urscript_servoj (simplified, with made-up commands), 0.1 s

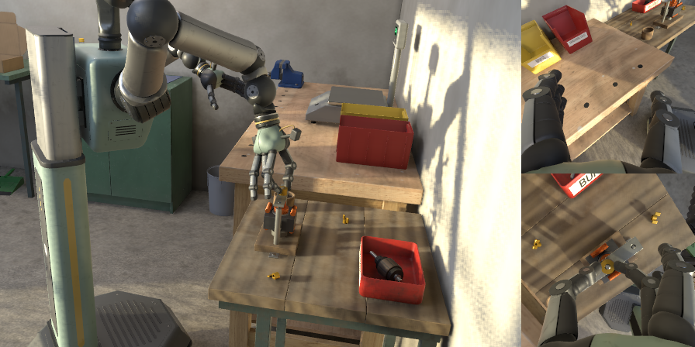R joints 25 133 -27 135 -70 7 -77, 298 -565 148, 10 -38 -92, -96 -29 2, 15, tips 0 -18 144, 23 78 145, 0 15 146, -23 78 145. L joints 50 55 -26 128 -65 8 158, 494 78 205, 29 -83 -48, -95 -19 -25, 126, tips 0 76 145, 23 -74 147, 0 -74 147, -23 -74 147. Torso joints 614. Camera -352 -1507 621, 49 79 -36, 86 -51 5
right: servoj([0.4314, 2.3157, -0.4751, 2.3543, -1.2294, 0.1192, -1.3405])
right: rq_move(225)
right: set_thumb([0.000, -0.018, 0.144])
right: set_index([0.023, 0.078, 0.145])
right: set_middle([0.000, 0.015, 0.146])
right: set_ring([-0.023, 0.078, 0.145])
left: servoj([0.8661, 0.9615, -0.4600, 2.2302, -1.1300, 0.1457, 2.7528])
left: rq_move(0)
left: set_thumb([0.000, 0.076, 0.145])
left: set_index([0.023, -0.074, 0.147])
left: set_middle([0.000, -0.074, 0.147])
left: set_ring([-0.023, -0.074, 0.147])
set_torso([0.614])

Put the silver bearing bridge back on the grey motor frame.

right: servoj([0.4269, 2.3029, -0.4899, 2.3595, -1.2223, 0.0958, -1.3340])
right: rq_move(255)
right: set_thumb([0.000, -0.003, 0.138])
right: set_middle([0.000, -0.009, 0.135])
right: set_ring([-0.023, 0.077, 0.145])
